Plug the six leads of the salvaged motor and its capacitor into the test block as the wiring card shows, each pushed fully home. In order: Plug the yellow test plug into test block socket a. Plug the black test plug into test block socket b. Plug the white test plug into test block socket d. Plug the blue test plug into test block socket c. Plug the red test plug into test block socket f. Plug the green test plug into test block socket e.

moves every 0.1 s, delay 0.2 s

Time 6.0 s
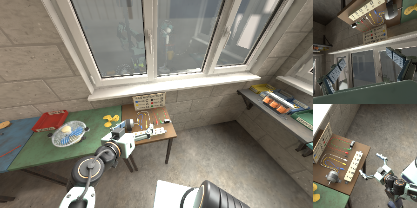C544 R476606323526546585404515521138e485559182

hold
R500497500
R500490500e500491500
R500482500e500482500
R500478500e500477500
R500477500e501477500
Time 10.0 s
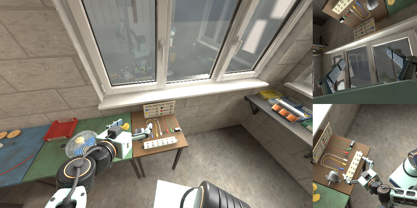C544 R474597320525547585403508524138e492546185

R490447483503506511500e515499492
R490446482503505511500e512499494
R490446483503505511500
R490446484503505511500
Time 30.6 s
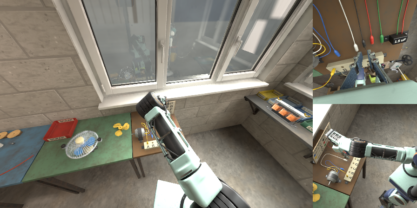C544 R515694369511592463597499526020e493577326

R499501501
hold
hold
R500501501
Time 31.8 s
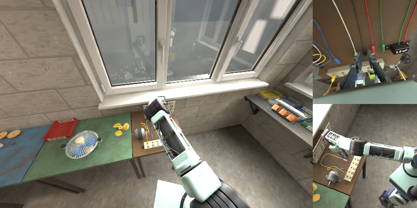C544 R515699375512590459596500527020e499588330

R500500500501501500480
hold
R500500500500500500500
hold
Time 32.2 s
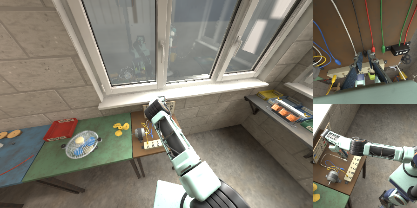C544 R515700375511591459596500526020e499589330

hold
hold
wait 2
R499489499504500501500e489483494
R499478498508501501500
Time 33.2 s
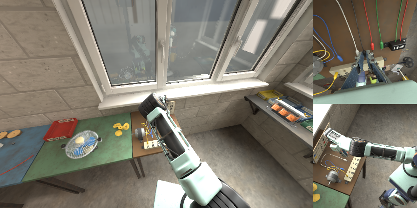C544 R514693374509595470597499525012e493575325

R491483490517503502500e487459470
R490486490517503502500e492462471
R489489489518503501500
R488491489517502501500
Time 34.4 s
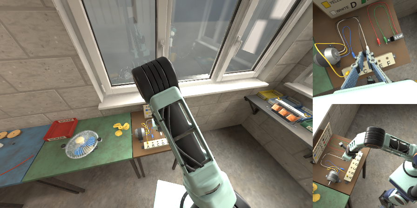C544 R504680364503595531599493513012e502533307

R492497498507500502500e525503509
R492500496506501501500e513505507
R493500495507501501500
R492502490511501501500
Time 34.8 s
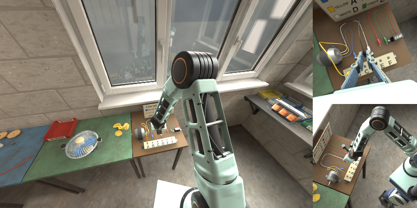C544 R502679362502592540599493511012e523531314

R487504486516502502500
R484505485518503502500
R485506484519503502500
R487507483519502502500
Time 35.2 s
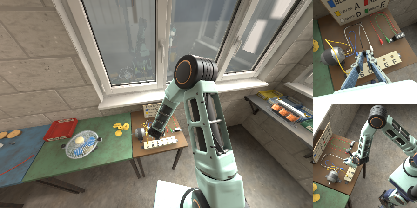C544 R498679358502584554599493508012e525537319

R489508482518502502500
R491509483517503501500
R493509485516503501500
R496508487514502501500
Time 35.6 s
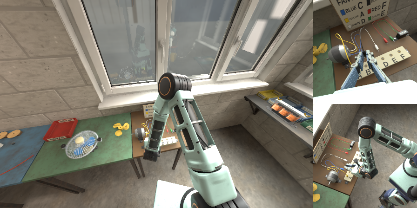C544 R492682350501567575600496502012e512555327

R498506490511501501500
R500503494506501500500
R500501498
hold
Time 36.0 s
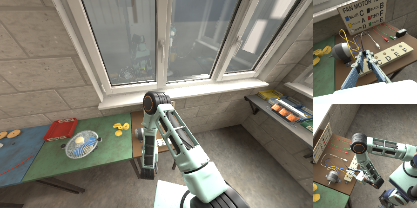C544 R490686344502550587600498499012e498575328

hold
hold
hold
R501502499502500500500
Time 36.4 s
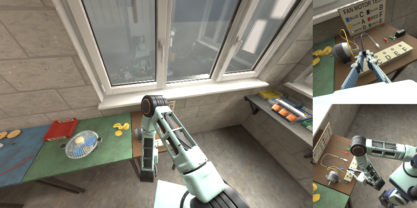C544 R490686343503549587600498498012e497577328

R501505498504500499500
R500507498505500499500
R500507498504500499500
R500506499
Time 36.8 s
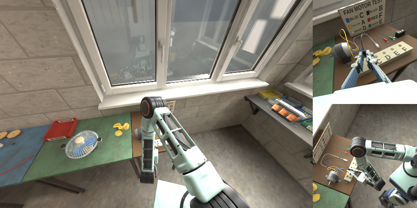C544 R490687343503546589600497498012e495580327

R500506500
R500505500
R500504500
R500504500499500500500
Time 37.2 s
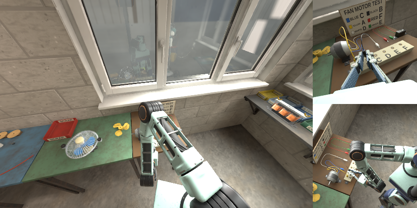C544 R490690343503543590600497498012e493585327

R500505500e504502503
hold
hold
hold
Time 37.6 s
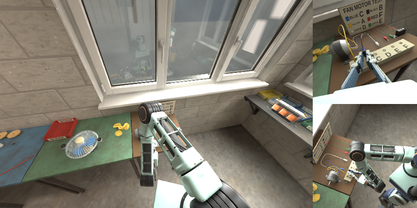C544 R490691343503543590600497498012e493587327

R500504500
R500506500499500500500
R500508500498500500500
R500508499
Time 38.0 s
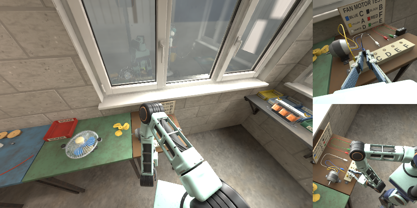C544 R490692343503543590600497498012e493587327

R500509499
R500511499497500500500
R500512499
R500510500
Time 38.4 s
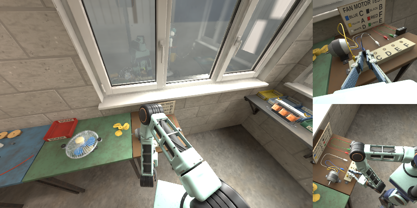C544 R490693343503542591600497498012e493589327

R500509500496499500500
hold
R500509500496500500500
hold
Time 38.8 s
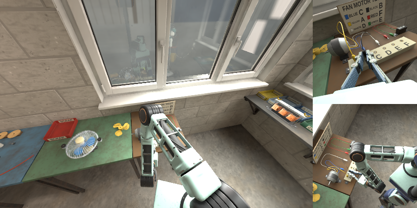C544 R490694343503543590600497498012e492590328

R500508500497500500500
R500504500498500500500
R500499501500500500500
R500498501
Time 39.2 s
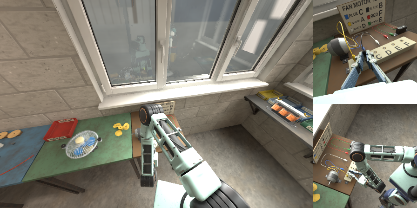C544 R490694343503543590600497498012e493590328

hold
hold
R500500500500500500500
hold
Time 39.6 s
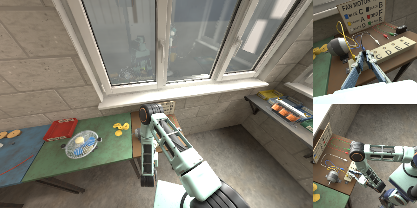C544 R490694342503544590600497498012e493589327

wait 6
R500500500500500500511
hold
hold
hold
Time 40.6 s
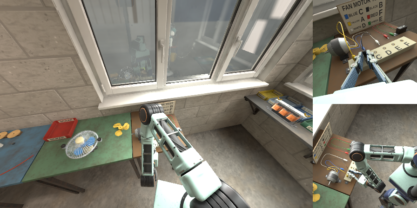C544 R490694343503544590600497498019e493589327

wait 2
R500494495496499499500
R500488491491499499500
R502486490486499499500
R505488492483498498500
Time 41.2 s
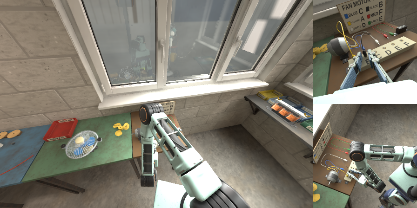C544 R490693341503546589600497499023e494587327

R511490498481498498500
R515492503481498499500
R517495507481498499500
R516496509481498499500
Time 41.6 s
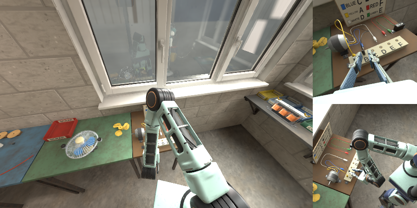C544 R492688339502566575600494502023e505565329

R515497511481498498500
R514497513480498498500
R512498515480498499500
R509498515481498499500
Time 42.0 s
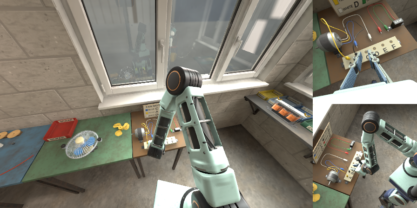C544 R499686342502584554599493507023e522544324

R505499512485499499500
R501499508490499500500e483492490
R503501504493499499500e483497493
R503500506494499499500e483499494
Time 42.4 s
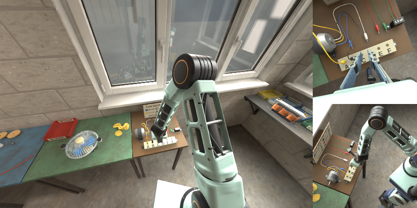C544 R504685349503595530599493511023e523533316

R501499509495499499500e495501499
R501500509494499499500e515504508
R504503508490499499500e541512519
R505504509487499499500e555521525
